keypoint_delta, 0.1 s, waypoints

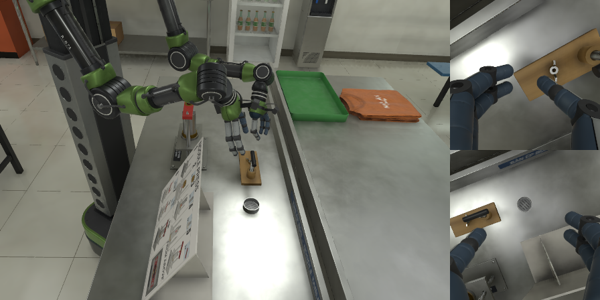R 79 550 725, 35 93 -9, -24 0 -97, 94, tips 0 -56 146, 12 55 147, -12 55 147. L 184 722 996, 21 97 -10, -55 3 -84, 28, tips 0 23 146, 12 -22 146, -12 -22 146. Base. Camera 853, 3 63 77, 100 -5 0

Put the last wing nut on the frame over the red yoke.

R498516497500501496502500505t500501500i500500500m500500500 L490556435451505536459506518t500500500i500501500m500500500 B500500500
